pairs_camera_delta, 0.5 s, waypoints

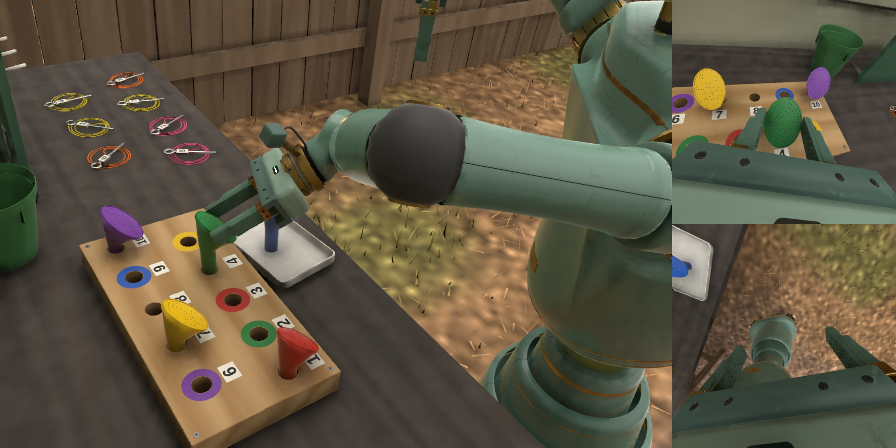R 145 -304 1015, -9 79 60, 17 -59 79, 110. L -161 -3 845, -86 51 9, -27 -58 77, 49. Camera 1466, 9 -79 -60

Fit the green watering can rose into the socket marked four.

L: position x=+0 y=+8 z=+7 rotation rx=+0.0 ry=-0.3 rz=+0.4 grip=-10
